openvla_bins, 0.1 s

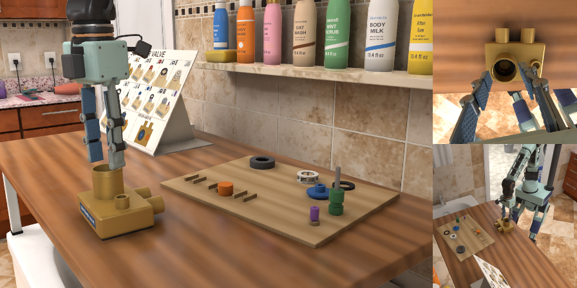R -187 14 703, 3 96 26, 74 16 -66, 52. Base. Camera 302, -2 -97 -25

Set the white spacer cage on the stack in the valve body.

141 122 132 130 131 127 96 128 128 128
